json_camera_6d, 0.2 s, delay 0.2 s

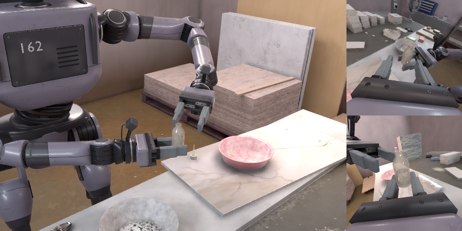R 21 83 1007, 98 -6 17, 18 41 -90, 34. L 40 20 1026, -31 69 -66, -95 -18 26, 60. Camera 1404, 1 -91 -42
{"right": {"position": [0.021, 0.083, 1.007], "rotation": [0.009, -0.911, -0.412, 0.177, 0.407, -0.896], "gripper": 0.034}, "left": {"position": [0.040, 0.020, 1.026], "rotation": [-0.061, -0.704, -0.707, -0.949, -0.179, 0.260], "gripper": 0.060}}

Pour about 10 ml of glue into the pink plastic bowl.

{"right": {"position": [0.021, 0.083, 1.007], "rotation": [0.009, -0.911, -0.412, 0.177, 0.407, -0.896], "gripper": 0.027}, "left": {"position": [0.029, 0.025, 1.017], "rotation": [-0.079, -0.772, -0.631, -0.936, -0.160, 0.313], "gripper": 0.060}}
